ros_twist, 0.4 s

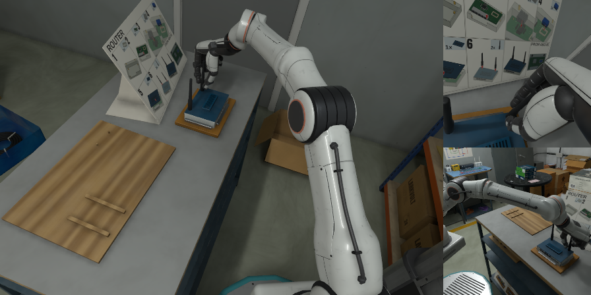R 286 -781 89, 14 7 -99, 50 -86 1, 8, tips 20 44 177, 25 83 178, 9 63 99, -14 59 89, -31 59 80. Camera 360 102 726, -14 -66 -74, -99 8 11

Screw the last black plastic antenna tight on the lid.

twist: {linear: {x: 0.000, y: 0.000, z: 0.000}, angular: {x: 0.00, y: 0.00, z: 0.00}}
gripper: {position: 0.000}
thumb: {thumb_x: -0.014, thumb_y: 0.029, thumb_z: 0.001}
index: {index_x: 0.015, index_y: -0.026, index_z: -0.002}
middle: {middle_x: 0.000, middle_y: 0.000, middle_z: 0.000}
ring: {ring_x: 0.000, ring_y: 0.000, ring_z: 0.000}
little: {little_x: 0.000, little_y: 0.000, little_z: 0.000}
